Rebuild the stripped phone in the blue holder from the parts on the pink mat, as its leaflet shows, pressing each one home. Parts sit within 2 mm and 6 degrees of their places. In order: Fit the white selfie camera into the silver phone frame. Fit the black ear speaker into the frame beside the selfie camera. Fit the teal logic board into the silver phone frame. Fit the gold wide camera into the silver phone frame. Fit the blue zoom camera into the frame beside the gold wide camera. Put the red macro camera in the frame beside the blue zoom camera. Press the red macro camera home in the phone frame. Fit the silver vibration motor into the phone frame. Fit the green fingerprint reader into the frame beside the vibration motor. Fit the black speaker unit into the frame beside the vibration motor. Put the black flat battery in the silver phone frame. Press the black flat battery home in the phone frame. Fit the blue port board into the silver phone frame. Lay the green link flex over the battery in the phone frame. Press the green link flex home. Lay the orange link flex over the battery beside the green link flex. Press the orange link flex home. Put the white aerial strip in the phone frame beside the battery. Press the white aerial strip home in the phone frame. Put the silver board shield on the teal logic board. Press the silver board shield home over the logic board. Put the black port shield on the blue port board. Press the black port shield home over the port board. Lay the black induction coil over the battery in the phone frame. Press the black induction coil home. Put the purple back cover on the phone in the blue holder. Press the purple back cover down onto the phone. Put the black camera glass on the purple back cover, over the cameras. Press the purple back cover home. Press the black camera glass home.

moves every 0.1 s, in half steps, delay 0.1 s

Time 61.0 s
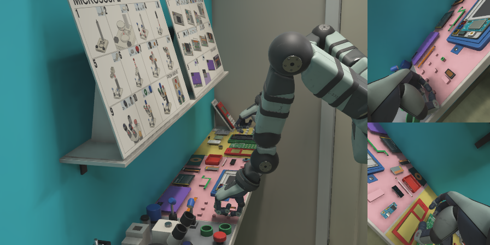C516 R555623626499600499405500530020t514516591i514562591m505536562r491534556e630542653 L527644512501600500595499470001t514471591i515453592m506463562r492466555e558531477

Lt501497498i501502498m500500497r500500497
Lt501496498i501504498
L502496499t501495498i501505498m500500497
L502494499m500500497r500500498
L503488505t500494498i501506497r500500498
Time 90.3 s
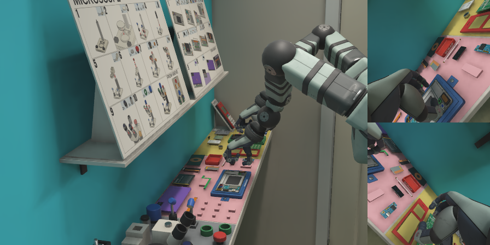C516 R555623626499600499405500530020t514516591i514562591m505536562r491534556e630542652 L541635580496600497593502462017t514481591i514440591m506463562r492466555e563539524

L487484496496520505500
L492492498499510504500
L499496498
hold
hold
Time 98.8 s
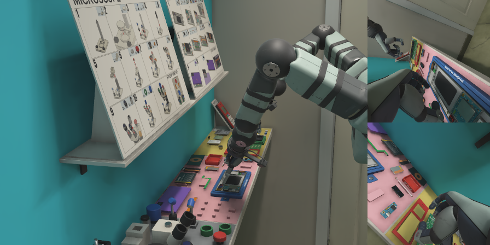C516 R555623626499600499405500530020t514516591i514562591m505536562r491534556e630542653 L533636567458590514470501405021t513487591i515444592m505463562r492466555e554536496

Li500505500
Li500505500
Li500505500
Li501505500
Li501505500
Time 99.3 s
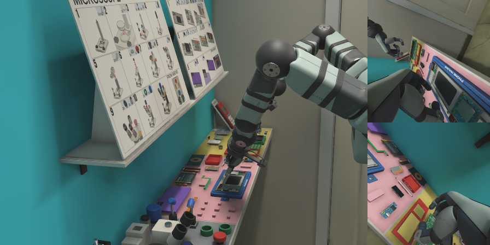C516 R555623626499600499405500530020t514516591i514562591m505536562r491534556e630542653 L533636567458590514470501405018t513487591i515451592m505463562r492466555e554536496

Li501505500
Lt500498500i500501499
Lt500494499i500503498m500500499r500500499
Lt501497500i500502500m500500501r500501500
Lt501496500r500501500
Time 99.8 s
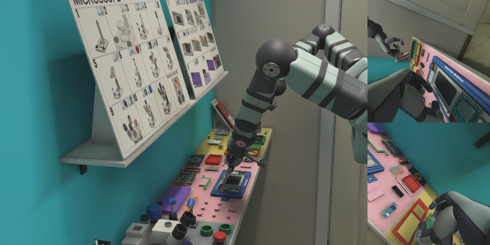C516 R555623626499600499405500530020t514516591i514562591m505536562r491534556e630542653 L533636567458590514470501405013t513485591i516456591m505463562r492466555e554536496

Lt501495500m500500501r500500501
hold
Lt500495500
Lt500495500
Lt500495500
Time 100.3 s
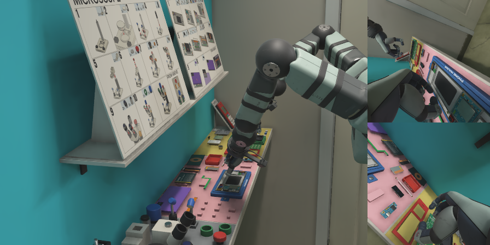C516 R555623626499600499405500530020t514516591i514562591m505536562r491534556e630542653 L533636567458590514470501405004t514477591i516458592m505464563r492466556e554536496

L501498498t500495500
L494488500t500495500
L485476502t500494500
L473476507501498502500t500494500
L464482510t500495500
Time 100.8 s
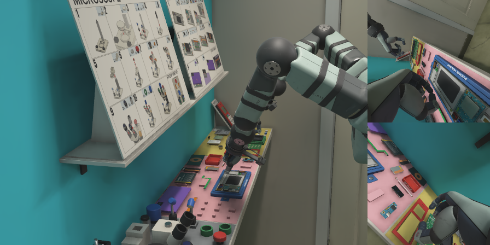C516 R555623626499600499405500530020t514516591i514562591m505536562r491534556e630542653 L531634568458590514470501405000t514471591i516458592m505464563r492466556e555534495

L473490507t500495500
L489496501499500502500t500498498i500502498r500500499
L501498498t501498498i501503498m500500498r500500498
Lt501498498m500500497r500500497
Lt501498499m500500498
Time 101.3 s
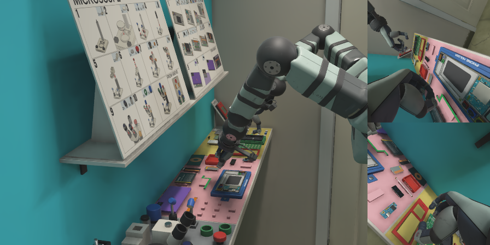C516 R555623626499600499405500530020t514516591i514562591m505536562r491534556e630542653 L526631569457589514471500404000t514467590i516458591m505464562r492466555e555534496

L498500499t500504505i498495506r500500499
L491500502t499523515i497474515m500500501r500500501
L484500504t498539513i496459512m500500502r500500502
L480500505t500537507i498461505r500500502
L476500506501500502500t499524499i499477498
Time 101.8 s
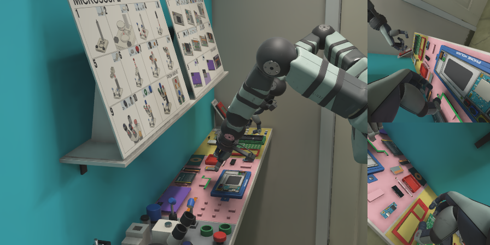C516 R555623626499600499405500530020t514516591i514562591m505536562r491534556e630542653 L524631570457589514471500404025t514487604i513434606m505464561r492466554e554535497

L469500508501498502500i500491498
L464502509
L460504509
L453504512501500502500
L452506514501498504500
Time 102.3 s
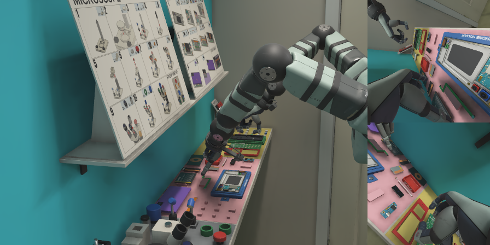C516 R555623626499600499405500530020t514516591i514562591m505536562r491534556e630542653 L515632573456589514471500404060t513510603i513411604m505464562r492466555e552539499

L455506512
L457506511
L462508508
L469510508501500502500
L476510506
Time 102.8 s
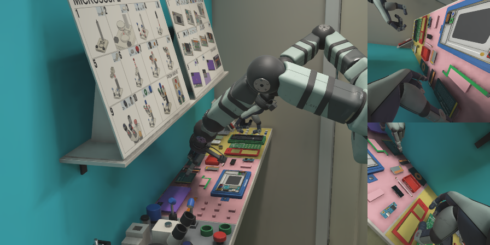C516 R555623626499600499405500530020t514516591i514562591m505536562r491534556e630542653 L502635577454588513472500404060t513510603i513411604m505464562r492466555e549548504

L482510505
L489510501
L494508500
L499506498
hold
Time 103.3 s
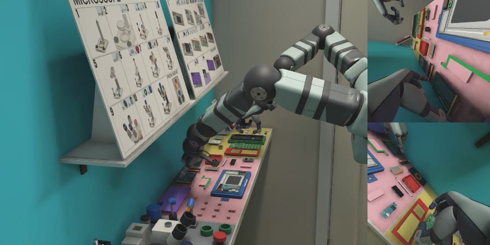C516 R555623626499600499405500530020t514516591i514562591m505536562r491534556e630542653 L498637578453587514472500404060t513510603i513411604m505464562r492466555e548552505

hold
hold
L500504500
L502512501501498502500
L502518499
L502518499500500500500
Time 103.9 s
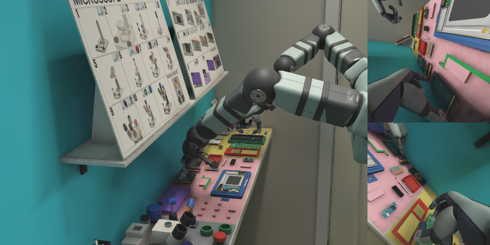C516 R555623626499600499405500530020t514516591i514562591m505536562r491534556e630542653 L498639578453587514473501404060t513510603i513411604m505464562r492466555e548553505

L501512498
L501506498
hold
hold
hold
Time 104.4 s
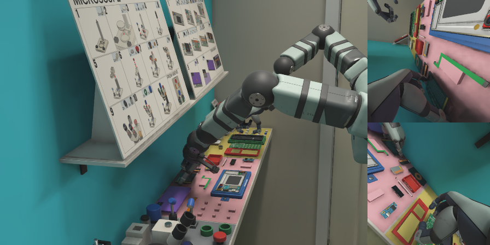C516 R555623626499600499405500530020t514516591i514562591m505536562r491534556e630542653 L498642578453587514473500404060t513510603i513411604m505464562r492466555e547555506

Lt500493501i500503501
Lt500491500i500505502
Lt500492498
Lt500498500i500505500
Lt500495502i500502501
Lt501490503i500506502m500500499r500500499
Lt501484502i500509502m500500497r500500497
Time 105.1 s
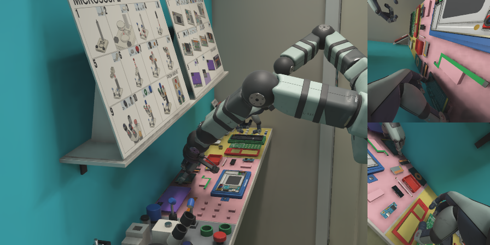C516 R555623626499600499405500530020t514516591i514562591m505536562r491534556e630542653 L498642578453587514473501404053t512506603i513417606m505464562r492466555e547555506

Li500511502
Lt501485501m500500497
Lm500500497r500500498
Lr500500498
Lm500500497r500500498
hold
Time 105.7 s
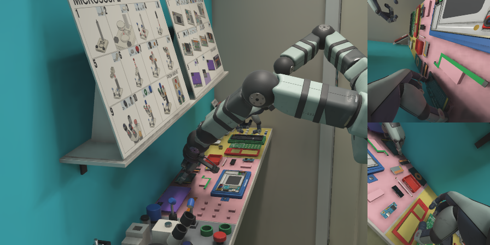C516 R555623626499600499405500530020t514516591i514562591m505536562r491534556e630542653 L498642578453587514473500404051t512503604i512416605m505463556r492466550e547555506

Lm500500498r500500498
Lm500500498
hold
L502498499m500499498r500499498
L502494499
L505486497
L509476496
L524470490t501487501r500499500
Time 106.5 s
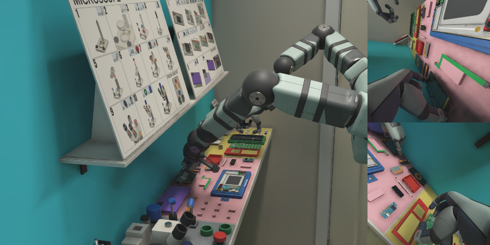C516 R555623626499600499405500530020t514516591i514562591m505536562r491534556e630542653 L498641578453587514473500404051t512503604i512416605m505462553r492465547e548554506

L546468484501500498500e508460477
L567472477499502496500e512454472
L585478472e516452473
L594488469499502496500
L596494471499502496500
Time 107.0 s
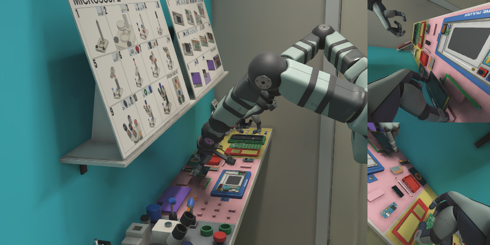C516 R555623626499600499405500530020t514516591i514562591m505536562r491534556e630542653 L512634574454588514472500404051t513503604i512416605m505462553r492464547e551542500

L587502473497502495500
L574510475
L555516482499502498500
L534518489
L517514492501502498500
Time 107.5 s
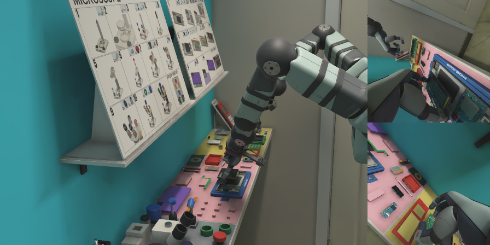C516 R555623626499600499405500530020t514516591i514562591m505536562r491534556e630542653 L533636568457589513470500404051t513503604i512416605m505462553r492464547e554535497

hold
Lt500488501i501512502
hold
hold
L507502498501500502500
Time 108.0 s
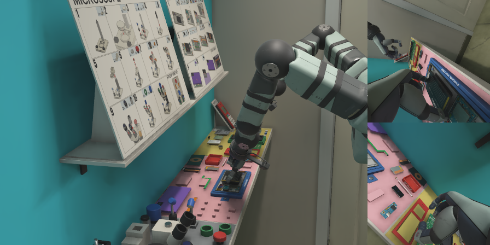C516 R555623626499600499405500530020t514516591i514562591m505536562r491534556e630542653 L535638567458590514470501405051t513503604i513416605m505462553r492464547e554536497

L511506497501502502500
L509506496501502502500
L505504497
hold
hold
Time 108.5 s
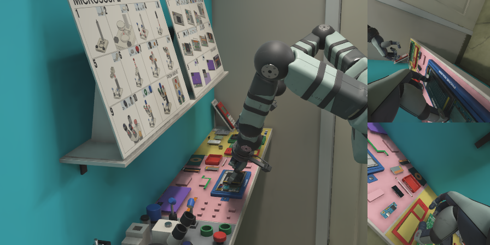C516 R555623626499600499405500530020t514516591i514562591m505536562r491534556e630542653 L536639567457589515469501405051t513503604i513416605m505462553r492464547e553537497

hold
Lt500494501i500506502
Lt500499500i500501500
Lt500501500i500499500
hold
Lt500501500
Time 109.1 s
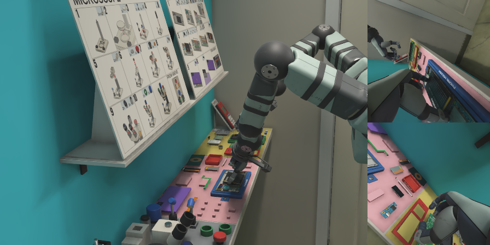C516 R555623626499600499405500530020t514516591i514562591m505536562r491534556e630542653 L536639567457589515469501405053t512504604i513415605m505462553r492464547e553537497

Li500499500
Lt500505500i500496499
Lt501506499m500501504r500501504
Lm500500505
Lm500499506r500501505
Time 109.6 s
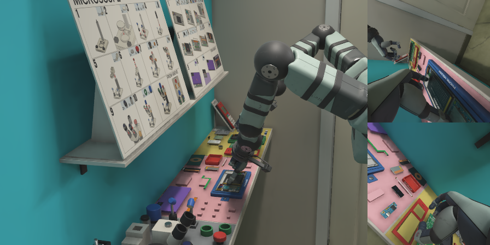C516 R555623626499600499405500530020t514516591i514562591m505536562r491534556e630542653 L536639567457589515469501405058t512508604i513412604m505463553r492465548e553537497

Lt500501500m500500505r500501504
Lm500501504r500501504
Lm500501503
hold
hold
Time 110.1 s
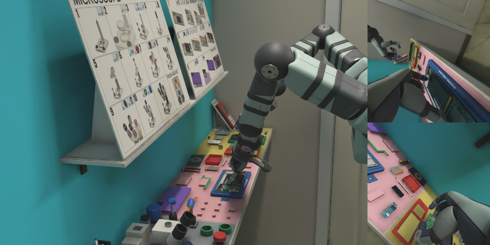C516 R555623626499600499405500530020t514516591i514562591m505536562r491534556e630542653 L536639567457589515469501405061t512510603i513411604m505464562r492466555e553537497

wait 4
L502492499
L500488492501500498500
L497488480497500495500
L495490465496498491500
L490490454496498486500
L491496452496498486500
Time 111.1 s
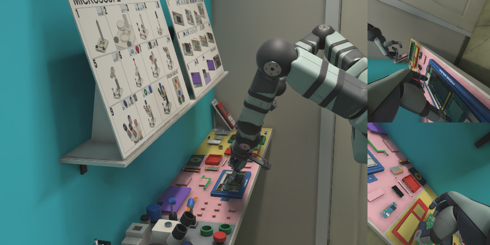C516 R555623626499600499405500530020t514516591i514562591m505536562r491534556e630542653 L536637563460591513469500405061t512510603i513411604m505464562r492466555e554535494

L492498462495500488500
L496500476496500493500
hold
hold
L502500499
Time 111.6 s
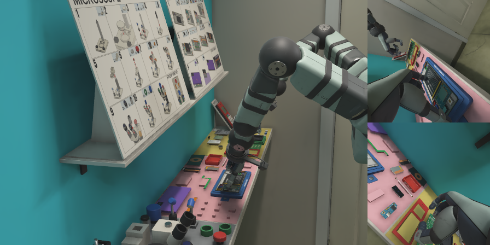C516 R555623626499600499405500530020t514516591i514562591m505536562r491534556e630542653 L534636555468594510470500405061t512510603i513411604m505464562r492466555e555534488

hold
hold
L501504498502500499500
L501508498
L501510498
L501510498
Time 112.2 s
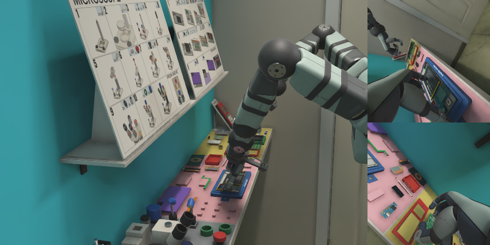C516 R555623626499600499405500530020t514516591i514562591m505536562r491534556e630542653 L534638555469594511470501405061t512510603i513411604m505464562r492466555e554535488

L501510498e492514498
L502510499
Li500501500
hold
L501498498
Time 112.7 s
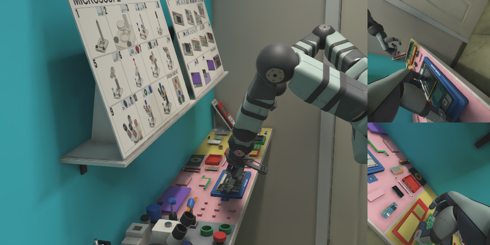C516 R556623626499600499405499530020t514516591i514562591m505536562r491534556e630542653 L534639555468594512470502405061t512510603i512410603m505464562r492466555e553537487

L501490498i501502501
L501484498i501502501
L502484499i500501501
L502490499
Li500499500
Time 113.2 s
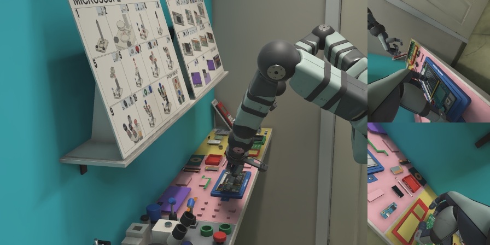C516 R555623626499600499405500530020t514516591i514562591m505536562r491534556e630542652 L534637555469594511470501405060t512510603i513412604m505464562r492466555e554535487

hold
hold
R499508487499502502500t500502499i500498500 L496488493500492500500t500499501i500502501
R497520474501504502500t500505499i500495500 L491480487502484499500t500495501i500505501
R491534458503508503500t500505500 L483480479503474497500t500492501i500508501
R488548449503510505500i500495500 L477484473504468495500t500490497i500510496
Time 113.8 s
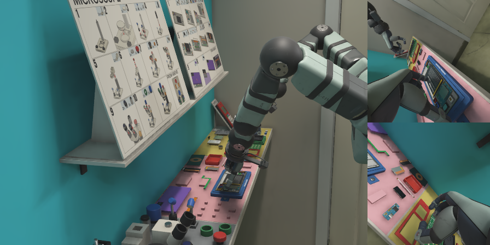C516 R555625624498600499405499531017t514518590i514560591m505536562r491534556e627542651 L533635554468594510475501403058t512509604i513413605m505464562r492466555e555533485

R488558449503508505500i500495500 L473490471504464495500t500490493i500510491
R492560456501508504500t500502500 L473492471503462497500i500510488
R496550472501506504500t500502500i500498500 L475492472503462497500t501498495i500509490
R499536487t501503500 L475492472503464497500i500509495
R502522494t500501499i500497499 L475494472503464497500t498505490i501509498
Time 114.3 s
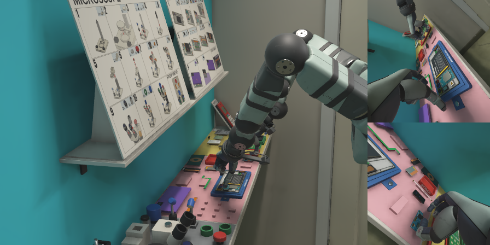C516 R552639613495600501408495538009t514523591i515554592m505536562r491534556e606545641 L526632547471596502508505400031t514490605i513431593m505464562r492466555e557531480

R502512499t501507497i502491497m500500498r500500498 L475496472504462495500t499501489i502510500
R502506501t500501500i500500501m500500501r501500500 L475496472505462495500t499495491i501511500
Ri499503501m500500501r500500501 L472496473505462497500t500492494i500505500
Rr500500501 L473498471503462497500t501490497i500505500
Ri499504501 L473498471503464497500t501490499
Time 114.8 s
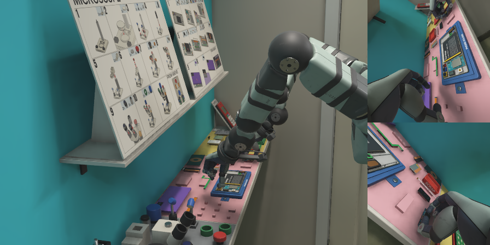C516 R552643612494600502408494538004t514527590i515550591m505536562r492534555e604547641 L518631539475597496541507409023t513490592i514445592m505464562r492466555e558530478

L472498473503464497500t501489500
L474498474504464495500t501491500
Ri499502501 L475498472504462495500t500498498i501506497e496502505
L475498472503462497500t500503500i500500499
L473500471503462497500t500501500i500499500
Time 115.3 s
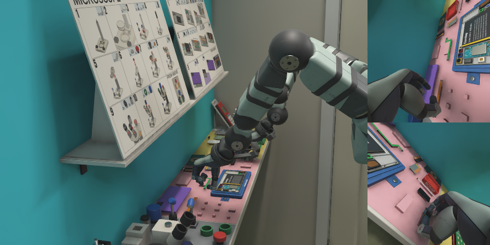C516 R552643612494600501408494538007t514525590i515553591m505536563r492534556e604547641 L511631532482598492569507428008t514476591i515448591m505464562r492466555e558529479

L474502474503464497500t501497500
L472502473503464497500t501496500
L475502472504462495500t501494497i501506497r500500499
Ri499501502 L475502472504462495500t501487494i502513493m500500497r500500498
L475502472503464497500t499500500i500500501m500500501r500500501
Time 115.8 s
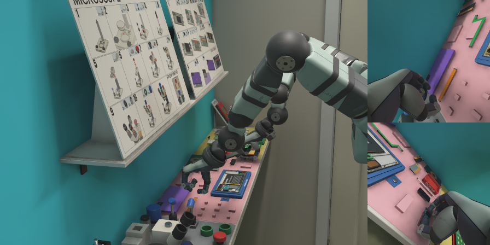C516 R552643612494600502408494538007t514525590i515554591m505536563r492534556e604547641 L504632525489599489590505456006t515474590i515449591m505464562r492466555e557530483

L479504477502472499500t500503502i499494503m500500501r500500501
Ri500501501 L486506484501480498500
L494504492501490498500
Lt500501501
hold
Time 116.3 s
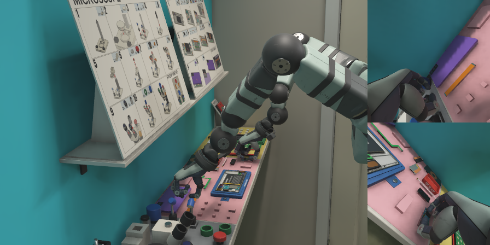C516 R552643612494600502408494538007t514525590i515553592m505536563r492534556e604547641 L499634520494599489597503478005t515474590i515448591m505464562r492466555e556532485

hold
R504502499t500503500i500497500
R507502498t500504500i500495500
hold
R504502499t500503500i500495500
R504502499i500495500
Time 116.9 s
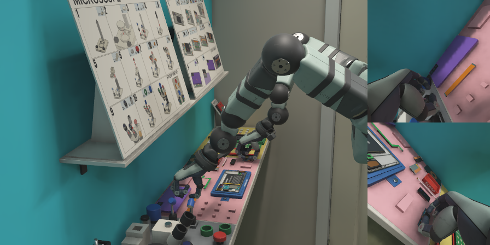C516 R552643612494600502408494538002t514529590i515550591m505536563r492534556e604547641 L499634520494599489597503478006t515474591i515447591m505464562r492466555e556532485

Rt500502500i500496501
Rt500503500i500496501
Rt500499499i500501500
Rt500502498i500499499m500500499r500500499
Rt501504497i501497498m500500497r500500497
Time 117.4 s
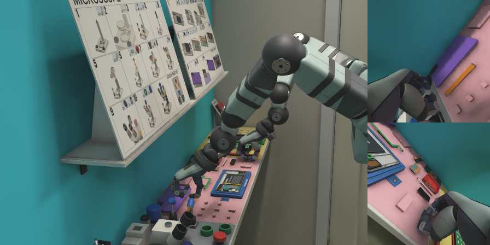C516 R552643612494600502408494538000t514531591i516544591m505536563r492534556e604547641 L499634520494599489597504478006t515474591i515447591m505464562r492466555e556532485

R502498499t501507497i501494498
R502492499m500500497
R498482493t500503500i500498500m500500497r500500498
R494474486t501504499i501497499r500500498e495488488
R483472470t501505498i501496498m500500497r500500498e480486474
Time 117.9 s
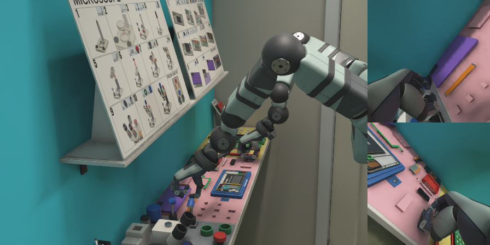C516 R552641612494600501408494538000t515533589i516542590m505536559r492534553e604546641 L499634520494599489597503478006t515474591i515447591m505464562r492466555e556532485

R472474452t501506497i501495497r500500498e465484455
R467480447m500500497r500500498e459486447
R482490468r500500498e476496468
R496496491m500500498r500501498
Rt500501500i498499500m500501498
